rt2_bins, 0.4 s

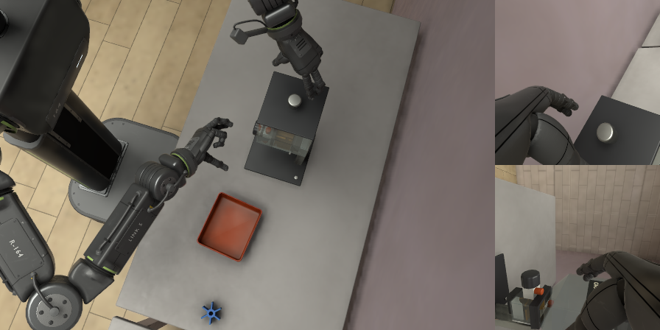R 463 9 268, 71 28 -64, -26 96 14, 81, tips 13 -11 103, 20 89 104, 5 90 105, -9 33 56, -18 32 50. L 574 134 445, 0 -1 -100, -91 42 0, 81, tips 13 11 103, 20 -89 104, 5 -89 105, -9 -34 55, -18 -32 50. Base. Camera 601 -263 1251, -8 24 -97, 95 30 0

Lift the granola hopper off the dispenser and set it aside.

0 128 126 128 128 128 128 0 128 128 128 128 128 128 128 128 128 128 128 128 128 128 128 128 126 128 128 128 128 0 128 128 128 128 128 128 128 128 128 128 128 128 128 128 128 128 128 128
